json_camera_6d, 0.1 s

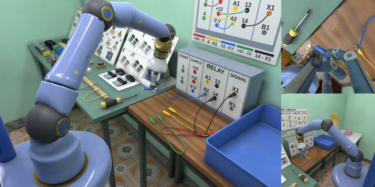R 50 -26 1000, -22 87 45, 79 43 -44, 13, tips 0 28 102, 7 -2 142, -7 -1 142. Base. Camera 582, -2 -86 -50
{"arm": {"position": [0.050, -0.026, 1.000], "rotation": [0.573, -0.264, 0.776, 0.791, 0.426, -0.439], "gripper": 0.013, "thumb": [0.000, 0.028, 0.102], "index": [0.007, -0.002, 0.142], "middle": [-0.007, -0.001, 0.142]}, "base": [0.000, 0.000, 0.000]}

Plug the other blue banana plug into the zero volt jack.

{"arm": {"position": [0.065, -0.030, 0.998], "rotation": [0.805, -0.190, 0.562, 0.577, 0.469, -0.669], "gripper": 0.015, "thumb": [0.000, 0.028, 0.102], "index": [-0.009, -0.003, 0.132], "middle": [0.009, -0.003, 0.132]}, "base": [0.000, 0.000, 0.000]}
